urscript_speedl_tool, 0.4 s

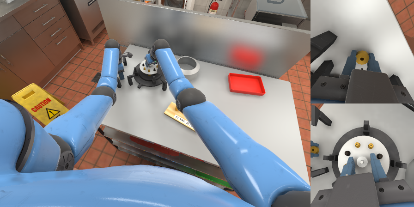R -29 607 656, -25 85 46, 88 0 48, 39. L -226 691 628, 0 100 -1, -38 0 93, 29. Base. Camera 1606, 0 86 51, 100 0 0

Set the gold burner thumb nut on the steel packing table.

speedl(in_tool([-0.008, -0.001, 0.011, 0.00, 0.00, 0.00]), a=5) # right
rq_move(150) # right
speedl(in_tool([0.000, 0.000, 0.000, 0.00, 0.00, 0.00]), a=5) # left
rq_move(201) # left
set_base([0.000, 0.000, 0.000])
